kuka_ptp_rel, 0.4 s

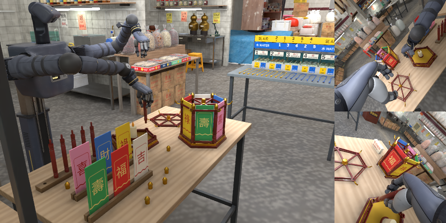R joints 98 1 -106 80 64 -62 76, 580 122 180, 0 0 -100, 97 26 -1, 11, tips 14 29 124, 24 54 125, 6 55 125, -10 43 57, -22 41 52. L joints 92 77 -54 111 101 -88 7, 448 338 412, 0 0 -100, -87 50 0, 40, tips 15 -19 125, 24 -75 126, 6 -74 125, -10 -40 66, -22 -39 59. Torso joints 730. Base. Camera 1222 -1136 652, -36 87 -34, 93 38 -1

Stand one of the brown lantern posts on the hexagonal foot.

R: PTP_REL {A1 -2.17, A2 -0.32, A3 -1.01, A4 -0.49, A5 -2.33, A6 0.99, A7 1.16}
R: GRIP(0.0)
